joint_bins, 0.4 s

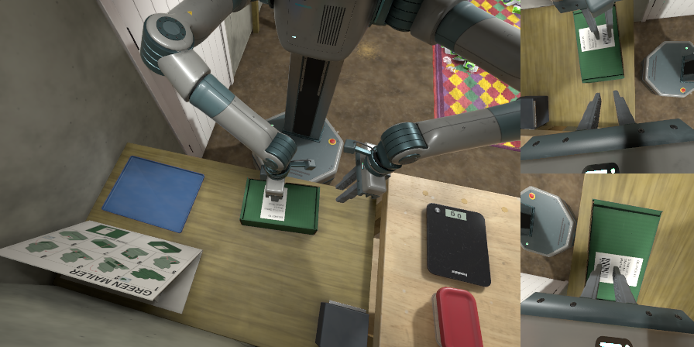R joints 103 8 -119 91 -78 63 -23, 603 25 92, 3 1 -100, 98 18 3, 27. L joints 105 51 -109 117 -87 64 -14, 569 213 169, 13 -23 -97, -98 -20 -8, 30. Torso joints 722. Base. Camera 897 99 896, -39 -16 -91, -32 95 -3

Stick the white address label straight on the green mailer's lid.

125 126 127 126 126 127 128 53 128 128 128 127 128 128 127 60 128 128 128 128
